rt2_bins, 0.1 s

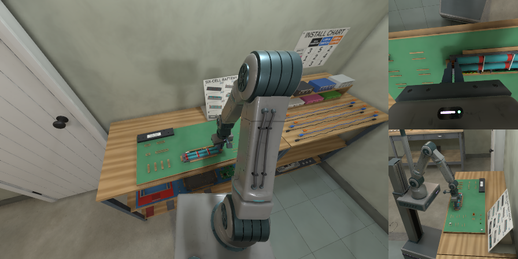R 436 -16 59, 1 -3 -100, -25 97 -3, 5. Base. Camera 2 149 720, 66 -1 -75, -2 -100 0

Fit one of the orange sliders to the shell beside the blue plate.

0 128 128 127 128 128 128 254 128 128 128
